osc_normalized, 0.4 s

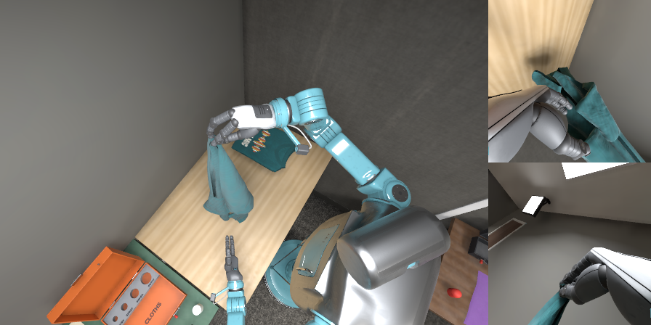R 488 18 920, 56 60 -58, 39 43 82, 0, tips 13 35 125, 21 48 125, 2 52 125. L 403 160 386, 47 -59 65, -41 51 76, 70, tips 15 -4 125, 21 -89 126, 4 -88 125. Base. Camera 279 205 1385, 25 -34 -91, -83 -55 -2

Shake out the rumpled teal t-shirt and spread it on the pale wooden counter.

[0.000, 0.000, 0.000, 0.000, 0.000, 0.000, 1.00, 0.000, 0.000, 0.000, 0.000, 0.000, 0.000, 0.000, 0.000, 0.000, 0.120, -0.208, 0.136, -0.040, -0.029, -0.105, -0.27, 0.001, -0.013, 0.000, 0.000, 0.014, 0.000, 0.000, 0.008, 0.000, 0.000, 0.000, 0.000]
